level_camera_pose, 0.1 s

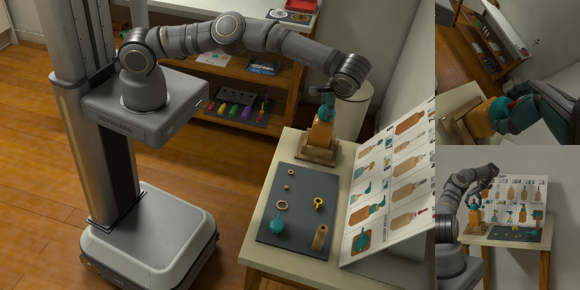R 316 665 867, 2 100 -2, 12 2 99, 40, tips 13 13 104, 20 66 105, 5 65 105. Base. Camera 812, 2 68 74, 100 -3 0
R579666467502600498512502599040t500500500i500500500m500500500 B500500500

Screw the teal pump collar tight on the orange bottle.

R579666467501600497548502588025t501519497i499490499m500490498
